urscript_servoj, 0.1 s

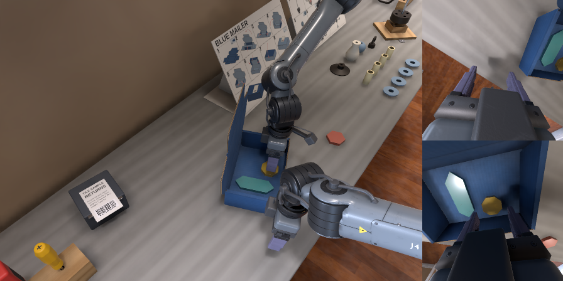R joints 26 15 -80 70 -47 -50 119, 288 -44 854, 1 0 -100, -1 -100 0, 65. L joints -22 24 -20 102 -28 -65 54, 256 218 911, 9 0 -100, -1 -100 0, 70. Torso joints 717. Base. Camera 321 584 1625, 16 -64 -75, -97 -24 -1
servoj([0.4594, 0.2666, -1.4020, 1.2259, -0.8181, -0.8692, 2.0777]) # right
rq_move(77) # right
servoj([-0.3829, 0.4258, -0.3448, 1.7859, -0.4864, -1.1416, 0.9503]) # left
rq_move(66) # left
set_torso([0.717])
set_base([0.000, 0.000, 0.0000])

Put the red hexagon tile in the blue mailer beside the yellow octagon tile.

servoj([0.4471, 0.3395, -1.3428, 1.4118, -0.9772, -0.9479, 2.2164]) # right
rq_move(37) # right
servoj([-0.3832, 0.4257, -0.3458, 1.7871, -0.4857, -1.1433, 0.9507]) # left
